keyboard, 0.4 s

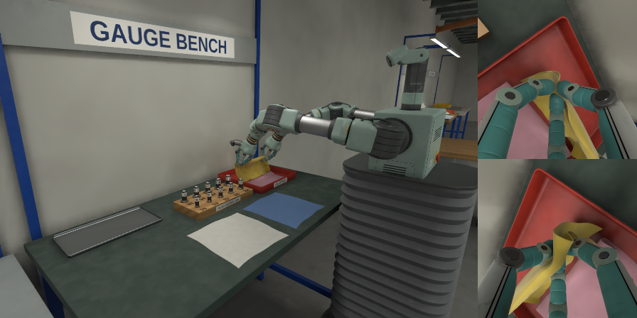R 144 416 1549, -40 85 36, 63 53 -56, 4, tips 0 -7 146, 9 7 147, -9 7 147. L 2 402 1410, -40 84 37, -63 -55 56, 5, tips 0 8 146, 10 -7 147, -10 -7 147. Base. Camera 1372, 0 26 97, 100 0 0

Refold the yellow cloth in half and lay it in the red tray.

R> a12 f9 w10 i2 j2 x4 L> a12 f11 w11 i1 j2 x4
